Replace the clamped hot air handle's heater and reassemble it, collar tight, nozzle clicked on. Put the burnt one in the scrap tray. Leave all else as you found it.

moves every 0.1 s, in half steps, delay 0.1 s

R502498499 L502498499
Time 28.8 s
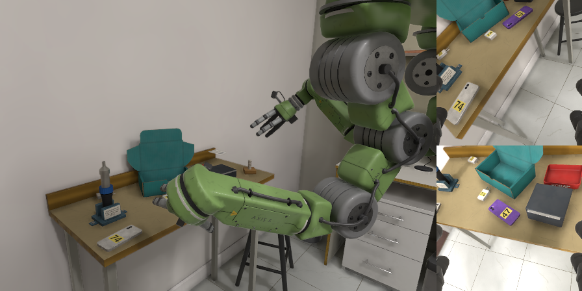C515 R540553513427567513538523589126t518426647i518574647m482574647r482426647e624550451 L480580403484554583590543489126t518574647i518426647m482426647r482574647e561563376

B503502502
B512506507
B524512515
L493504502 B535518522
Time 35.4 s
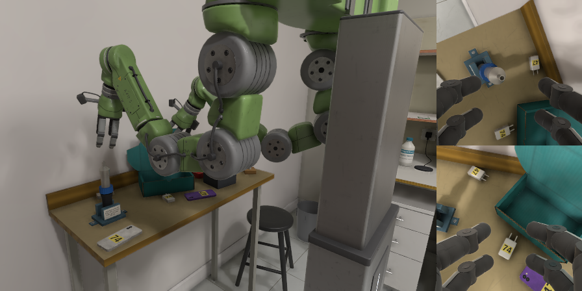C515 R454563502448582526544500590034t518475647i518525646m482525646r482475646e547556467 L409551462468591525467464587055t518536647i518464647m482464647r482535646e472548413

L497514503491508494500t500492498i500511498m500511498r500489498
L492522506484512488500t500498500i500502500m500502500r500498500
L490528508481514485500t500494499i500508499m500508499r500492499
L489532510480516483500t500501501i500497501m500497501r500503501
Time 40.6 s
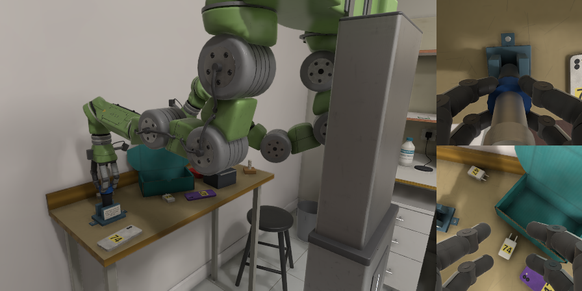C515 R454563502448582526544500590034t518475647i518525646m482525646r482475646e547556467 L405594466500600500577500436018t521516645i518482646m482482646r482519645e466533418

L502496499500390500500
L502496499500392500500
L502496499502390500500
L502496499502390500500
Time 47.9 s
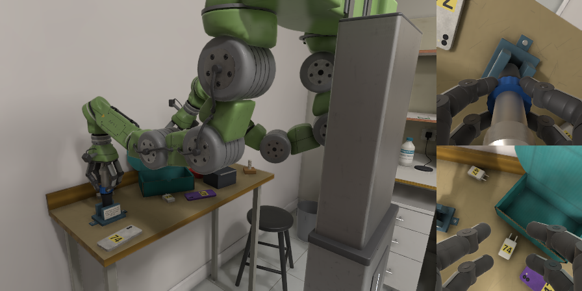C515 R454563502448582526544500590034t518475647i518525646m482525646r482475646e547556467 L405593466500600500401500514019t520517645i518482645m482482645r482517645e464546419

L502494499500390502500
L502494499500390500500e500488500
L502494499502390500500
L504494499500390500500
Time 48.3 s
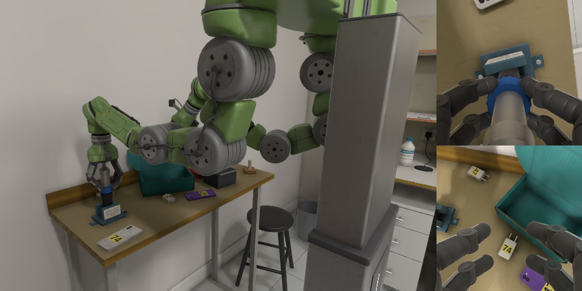C515 R454563502448582526544500590034t518475647i518525646m482525646r482475646e547556467 L404593466500600500428500431019t520517645i518482645m482482645r482517645e465543418

L504494499500392500500
L504494499500390500500
L504494499500390500500
L504494501500390500500
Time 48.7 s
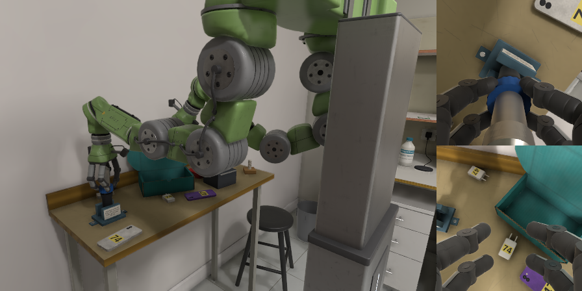C515 R454563502448582526544500590034t518475647i518525646m482525646r482475646e547556467 L404593466500600500489500401019t520517645i518482645m482482645r482517645e465540418

L504494501500390500500
L504494501500390500500e498484501
L504494501502390500500
L504494501502390500500e498490501
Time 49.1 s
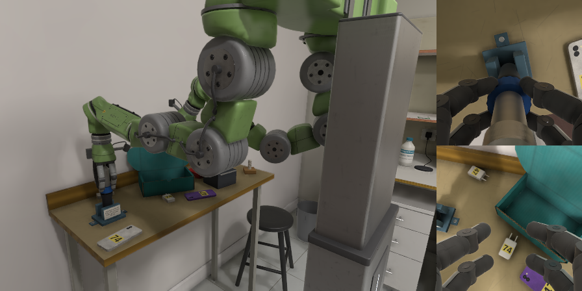C515 R454563502448582526544500590034t518475647i518525646m482525646r482475646e547556467 L405593466500600500564500423019t520517645i518482645m482482645r482517645e466536418

L502494500500392500500e495494503
L502494500500392500500e495498503
L502494500502390500500e498498501
L502494500502390500500e498498501
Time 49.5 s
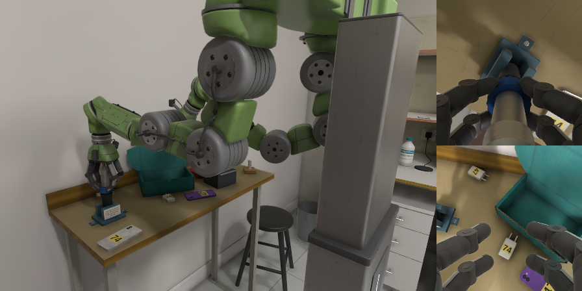C515 R454563502448582526544500590034t518475647i518525646m482525646r482475646e547556467 L405593466500600499600500491019t520517645i518482645m482482645r482517645e466535418

L502494500502390500500e498496501
L502494500502390500500e498500501
L502494500502390500500e498498501
L502494500502392500500
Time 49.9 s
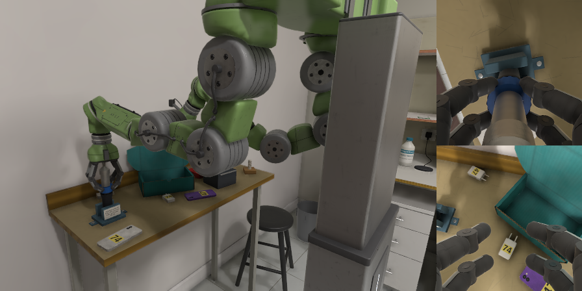C515 R454563502448582526544500590034t518475647i518525646m482525646r482475646e547556467 L405593466500600500575500566019t520517645i518482645m482482645r482517645e466534418

Re498496501 L502494500500408500500i501545469m501544471r501456470e498498501
L502494500500428500500i501545470m501544471r501456470
L502494500502460500500i501545470m501544471r501456470
L502494500502484500500t498472485i501542474m501540475r501459474
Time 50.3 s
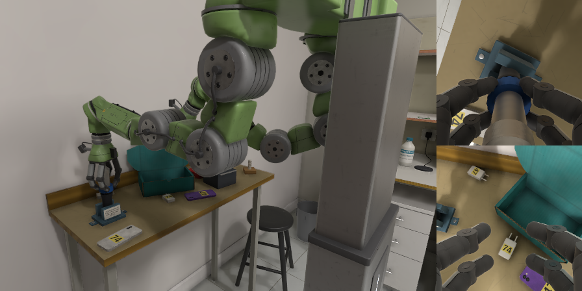C515 R454563502448582526544500590034t518475647i518525646m482525646r482475646e547556467 L405593466500600500523500597019t520517645i518482645m482482645r482517645e465534418

Lt498469483i501545470m501544471r501456470
Li501545470m501544471r501456470
Lt499476488i501537480m501535481r501464480
L502494500501502502500t499491497i501514495m500513495r500486495
L502494500501504502500t500501500i500500501m500499500r500501500
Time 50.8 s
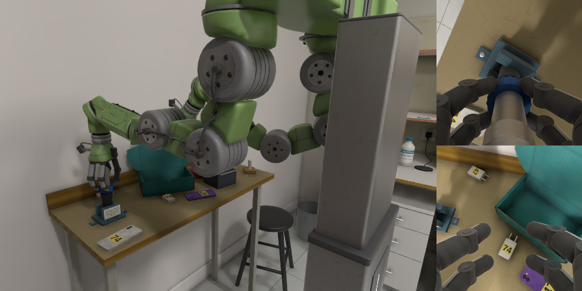C515 R454563502448582526544500590034t518475647i518525646m482525646r482475646e547556467 L405593466500600500521500598020t520517645i518481646m482482645r482517645e465533418

L502496499500504500500t500501500i500499500r500501500
L502498499500504500500t500501500i500499500m500499500r500501500
L502498499500504500500t500501500i500499499r500501500
L502498499500508500500t500505500i500496500m500495500r500506500
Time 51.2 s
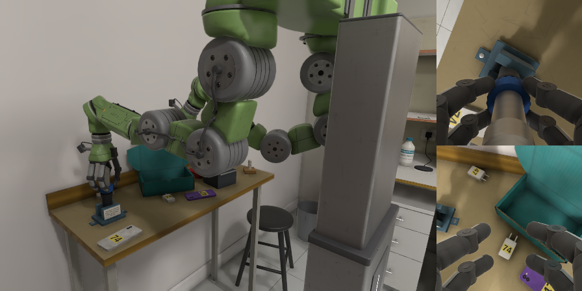C515 R454563502448582526544500590034t518475647i518525646m482525646r482475646e547556467 L405593466500600500524500597026t520520646i518478646m482479646r482520646e466534418

L502500499500526500500t499509500i500493500m500492500r500509500
L500500498500550500500t499509500i500492500m500491500
L502500499500578500500t499504500i500496500
L502498500500598500500t499501501i500499500m500499501
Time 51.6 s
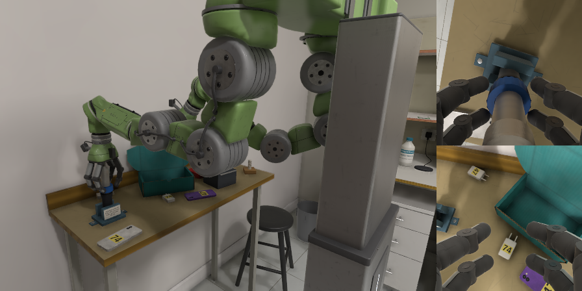C515 R454563502448582526544500590034t518475647i518525646m482525646r482475646e547556467 L405593466500600500548500588042t519529646i518471646m482471646r482528646e465534418

L502500499500608502500
L502498499500610502500
L504500499500608500500
L502498500500608500500
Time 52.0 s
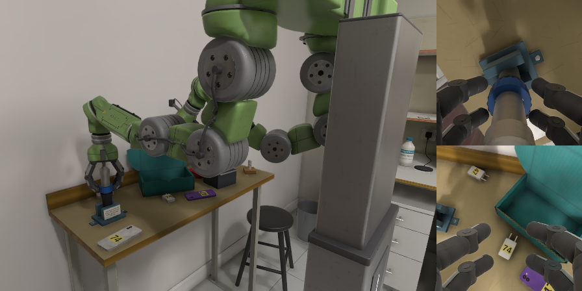C515 R454563502448582526544500590034t518475647i518525646m482525646r482475646e547556467 L405593466499600500596501529042t518529647i518471646m482471647r482529646e465538418

L502498499500610500500
L502498499500610500500
L502498499500610502500
L502498499500608502500
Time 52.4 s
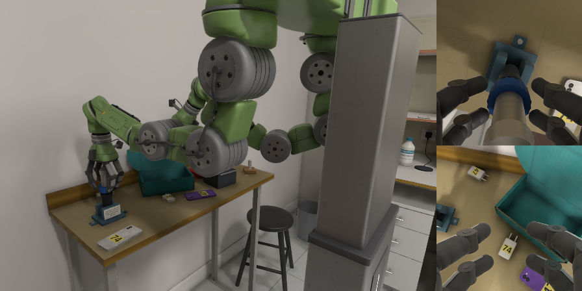C515 R454563502448582526544500590034t518475647i518525646m482525646r482475646e547556467 L405593466499600501582501443042t518529647i518471646m482471647r482529646e465541418

L502498499498608500500
L502498500498610500500
L502500499500610500500
L502498499500610500500
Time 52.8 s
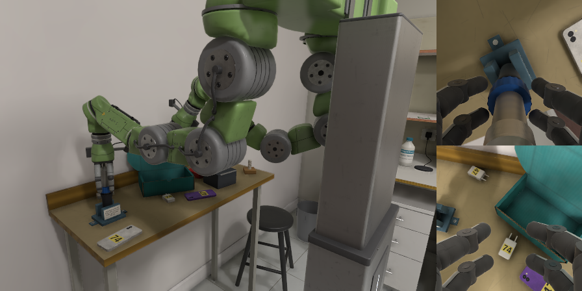C515 R454563502448582526544500590034t518475647i518525646m482525646r482475646e547556467 L405593466500600500516500401042t518529647i518471646m482471647r482529646e465544419

L502498499500608502500
L502498500500608502500
L502500499500608500500
L502498499500608500500
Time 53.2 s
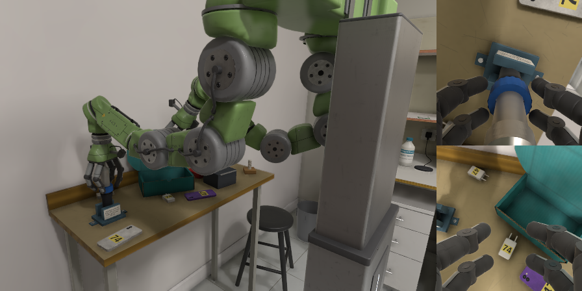C515 R454563502448582526544500590034t518475647i518525646m482525646r482475646e547556467 L405593466500600500449500414042t518529647i518471646m482471647r482529646e464546419

L502498499500610500500
L502498499500610502500
L502498500500608502500
L502498500500608502500
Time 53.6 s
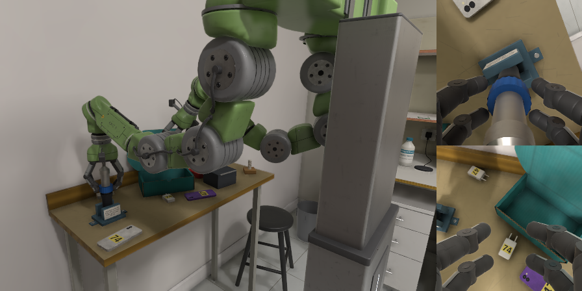C515 R454563502448582526544500590034t518475647i518525646m482525646r482475646e547556467 L405593466500600500401500486042t518529647i518471646m482471647r482529646e464550419

L502496500500610500500
L504498499498610500500
L502498499500608502500
L502498499500608502500
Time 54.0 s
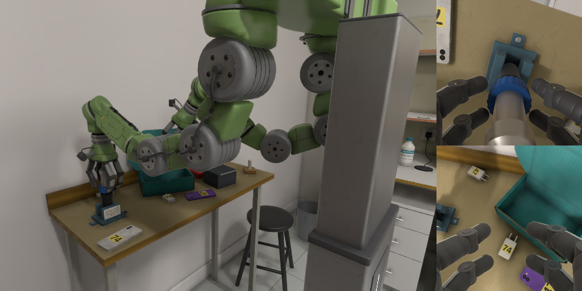C515 R454563502448582526544500590034t518475647i518525646m482525646r482475646e547556467 L405593466500600500415500553042t518529647i518471646m482471647r482529646e463551420

L502498499500608500500
L504498499500606500500
L502498499500592500500
L502500499500572500500
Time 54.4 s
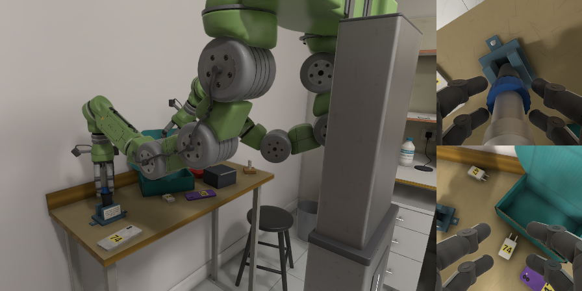C515 R454563502448582526544500590034t518475647i518525646m482525646r482475646e547556467 L405593466500600500476500597042t518529647i518471646m482471647r482529646e463553420

L502498499500540500500
L502496499500514502500
hold
L502498500500500500500
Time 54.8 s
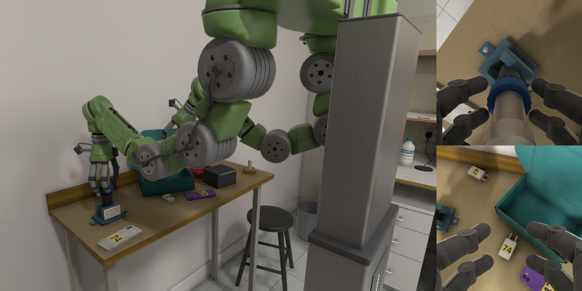C515 R454563502448582526544500590034t518475647i518525646m482525646r482475646e547556467 L405593466499600500501500600042t518529647i518471646m482471647r482529646e463554420

hold
L502498499
Lt500497500i500502500m500503500r500498501
L502498499500498500500t500494500i500505500m500506500r500496501
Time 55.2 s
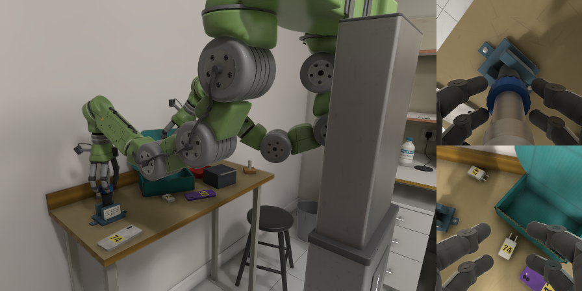C515 R454563502448582526544500590034t518475647i518525646m482525646r482475646e547556467 L405593466500600500501500600041t518528647i518471646m482472647r482529646e462554420

Lr500496500
L502500499500498500500t500494500i500505500m500506500r500495500
L502500499500496500500t500494500i500505500m500506500r500494500
Lt500494500i500505500m500506500
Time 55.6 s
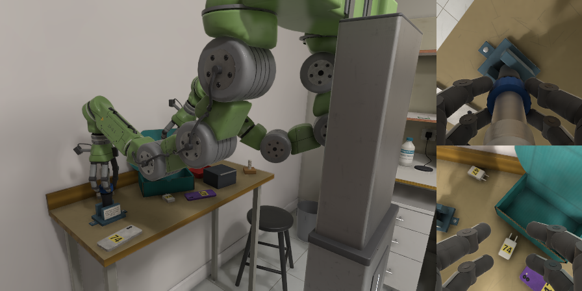C515 R454563502448582526544500590034t518475647i518525646m482525646r482475646e547556467 L405593466500600500500500600029t518522647i518477646m482478647r482524647e462554420

L504498499500494500500t500500499i500505500m500501500r500495500
L504498499500474500500t500492497i500509497m500511496r500490497
L502498499500448500500t500477490i500528487m500531485r500471487
L502498499500422500500t500466482i500543474m500545472r500457473
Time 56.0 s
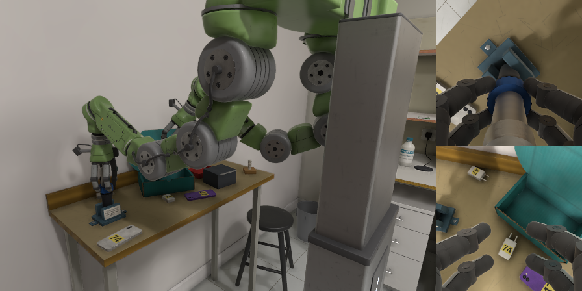C515 R454563502448582526544500590034t518475647i518525646m482525646r482475646e547556467 L405593466500600500480500598023t518519646i518480646m482481646r482519646e463553420

L502496499500402500500t500464479i500546469m500547467r500454469
L502496499502392500500i500545470m500546468r500456470
L502496499501390502500
L502494499500390500500t498467481
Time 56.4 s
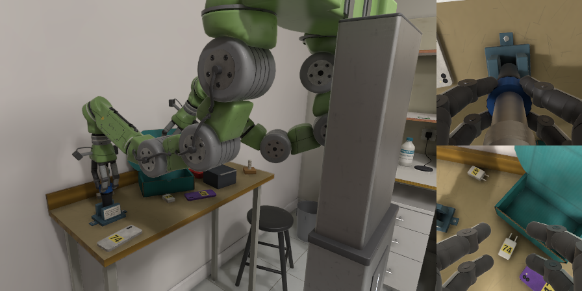C515 R454563502448582526544500590034t518475647i518525646m482525646r482475646e547556467 L405593466500600500419499558020t520517646i518481645m482483646r482518645e464551420

R502498499 L502494499500390500500
L502494499500392500500
L502494499500390500500e500488500
L503494497502390500500
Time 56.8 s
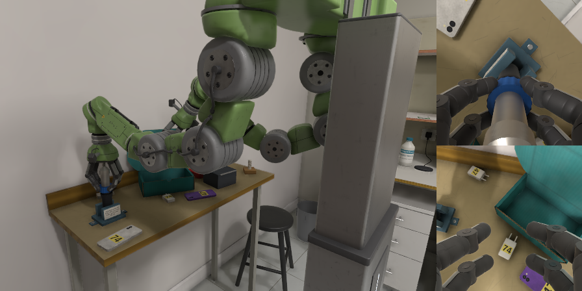C515 R454563502448582526544500590034t518475647i518525646m482525646r482475646e547556467 L405593466500600500402500482020t520517646i518481645m482483646r482518645e464548419

L503494497502390500500
L502494499500392500500
L504494499500392500500
L504494499500390500500
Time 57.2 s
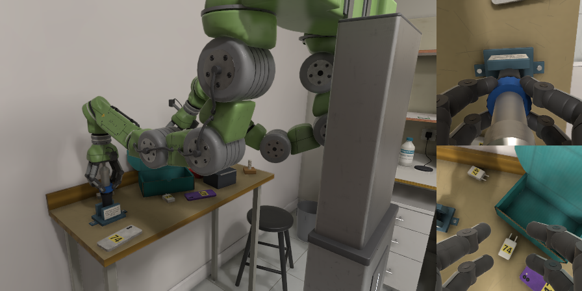C515 R454563502448582526544500590034t518475647i518525646m482525646r482475646e547556467 L404593466500600500444500417020t520517646i518481645m482483646r482518645e465545419

L504494499500390500500
L504494499500390500500e500486500
L504494499502390500500
L504494499502392500500
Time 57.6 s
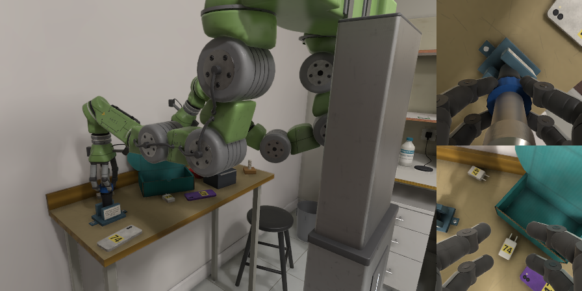C515 R454563502448582526544500590034t518475647i518525646m482525646r482475646e547556467 L404593466500600500511500401020t520517646i518481645m482483646r482518645e465542419

L504494499500390500500i501545470m501545469r501456471
L504494499500390500500i501545470m501545469r501456471
L504494499500390500500i501545470m501546469r501457471
L504494499500392500500i501545470m501545469r501456471
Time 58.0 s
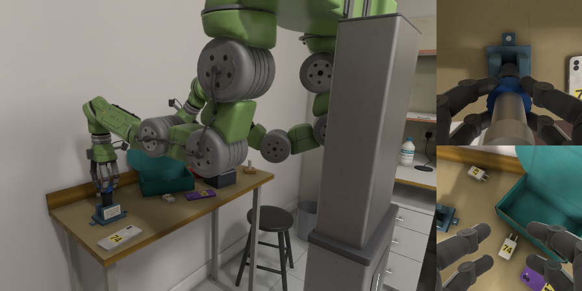C515 R454563502448582526544500590034t518475647i518525646m482525646r482475646e547556467 L405593466500600500584500446020t520517646i518481645m482483646r482517645e466537418

L504494499502392500500t497467481i501545470m501545469r501456471e498486501
L504494499502390500500i502545470m502545469r502457471
L504494501500390500500i502545470m502546469r502457471e497494503
L502494500500390500500i502545470m502546469r502457471e495496503
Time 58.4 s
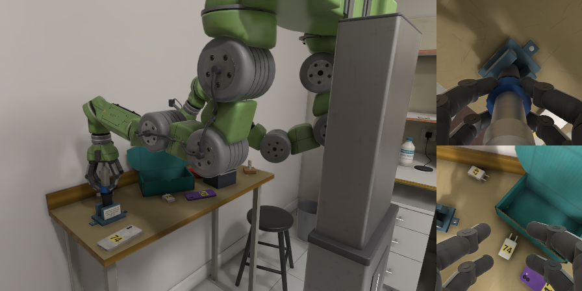C515 R454563502448582526544500590034t518475647i518525646m482525646r482475646e547556467 L405593466500600500599500513020t519517646i518481645m482483646r482517645e466535418

L502494500502390500500i502545470m502546469r502457471e497500503
L502494499502390500500i502545470m502546469r502457471
L502494499500394500500i502545470m502546469r502457471
L502494499500408500500i502545470m502546469r502457471
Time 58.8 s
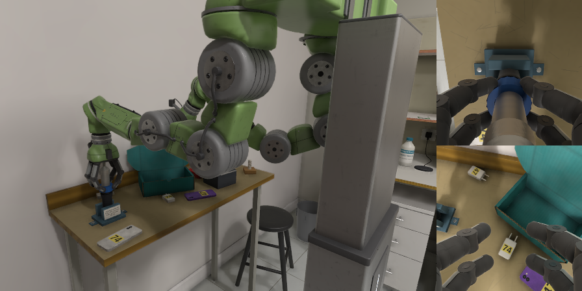C515 R454563502448582526544500590034t518475647i518525646m482525646r482475646e547556467 L405593466500600500560500580020t519517646i518481645m482483646r482517645e466534418

L502494499500428500500i502545470m502545469r502457471
L502494499502458500500i502545470m502546469r502457471
Li502545470m502545469r502457471e495522503
Li502545470m502546469r502457471
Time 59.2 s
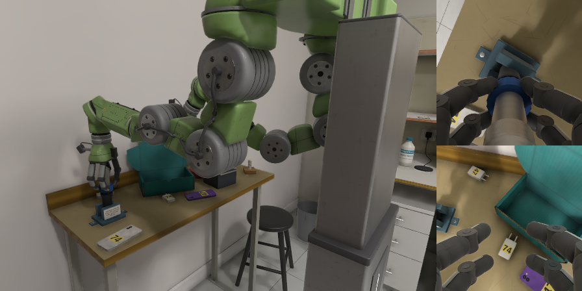C515 R454563502448582526544500590034t518475647i518525646m482525646r482475646e547556467 L405593466500600500520500598020t519517646i518481645m482483646r482517645e466531418

Li502545470m502545469r502456471
Lt498474486i502536479m502537479r502465480e495518505
L502494499500502500500t499491496i501514495m501514495r501487495
Lt500501500i500500501m500500501r500501500
L502496499500502500500t500501500i500499500m500499500
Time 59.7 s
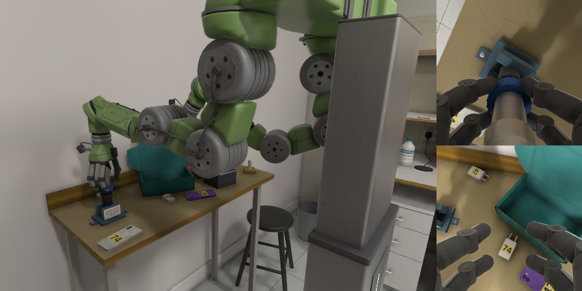C515 R454563502448582526544500590034t518475647i518525646m482525646r482475646e547556467 L405593466500600500521500598021t519518646i518481646m482482646r482518646e466531418

L502496499500504500500t500501500i500499500m500499500r500500499
Lt500501499i500499499m500499499r500500499
L502498499500508500500t500505500i500495500m500494500r500504500
L502498499500526500500t499508500i500491500m500490499r500507500
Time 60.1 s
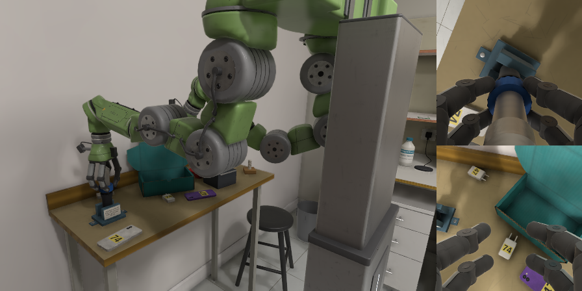C515 R454563502448582526544500590034t518475647i518525646m482525646r482475646e547556467 L405593466500600500523500597027t520521646i518478646m482480646r482522646e466531418

L502498499500548500500m500490499r500507500
L502500499500574502500i500497500m500495500
L504500499500592502500m500499500r500501500
L504500501500600500500m500501501r500500501
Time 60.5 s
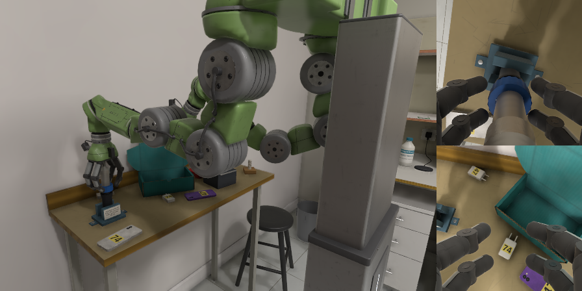C515 R454563502448582526544500590034t518475647i518525646m482525646r482475646e547556467 L405592466500600500553500585042t519529646i518470646m482470646r482529646e466533418

L502498500500604500500
L502498499500604500500
L502498499500604500500
L502498499500602500500
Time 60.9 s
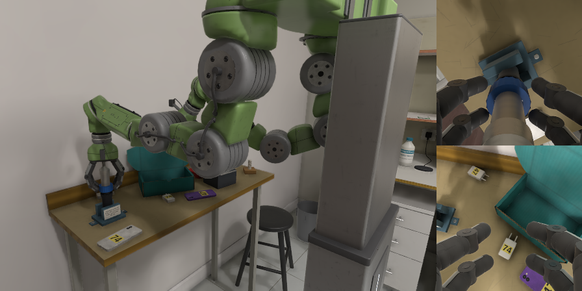C515 R454563502448582526544500590034t518475647i518525646m482525646r482475646e546556467 L405593466500600500597500526042t519529646i518471646m482471647r482529647e466536418

L502498499500602500500
L502500499500604500500
L502498499500604502500
L502498500500604502500
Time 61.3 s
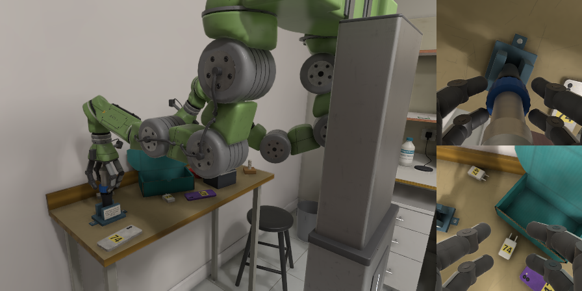C515 R454563502448582526544500590034t518475647i518525646m482525646r482475646e547556467 L405593466500600500588500453042t519529646i518471646m482471647r482529647e465539418

L502498500498602500500
L502498500500604500500
L502498499500604500500
L503500497500602500500
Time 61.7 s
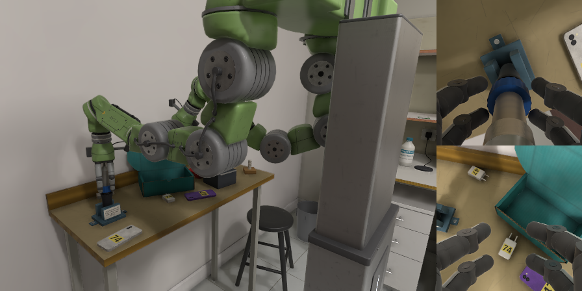C515 R454563502448582526544500590034t518475647i518525646m482525646r482475646e547556467 L405592466500600500531500405042t519529646i518471646m482471647r482529647e465542419

L502498499500602500500
L502498499500604502500
L502498500500604502500
L502498500500604500500
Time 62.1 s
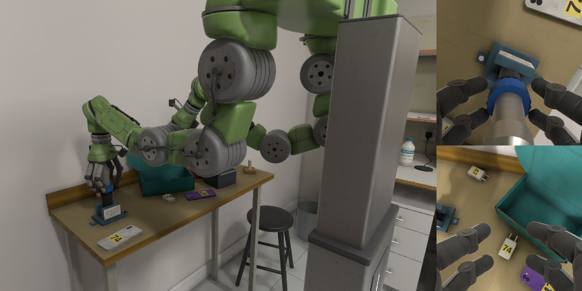C515 R454563502448582526544500590034t518475647i518525646m482525646r482475646e547556467 L405593466500600501458500409042t519529646i518471646m482471647r482529647e465545419

L502498500500604500500
L502498499500604502500
L502498499500600502500
L502498499498586501500
